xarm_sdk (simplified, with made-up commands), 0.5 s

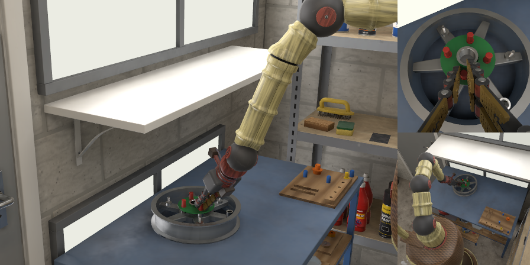R 730 115 89, 55 -36 -76, -55 -83 0, 11. Base. Camera 172 1495 819, 36 -87 -32, -92 -39 2
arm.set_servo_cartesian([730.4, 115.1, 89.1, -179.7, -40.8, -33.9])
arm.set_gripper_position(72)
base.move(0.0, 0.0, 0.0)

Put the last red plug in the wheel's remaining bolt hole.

arm.set_servo_cartesian([730.7, 114.1, 91.7, -179.7, -40.4, -33.8])
arm.set_gripper_position(42)
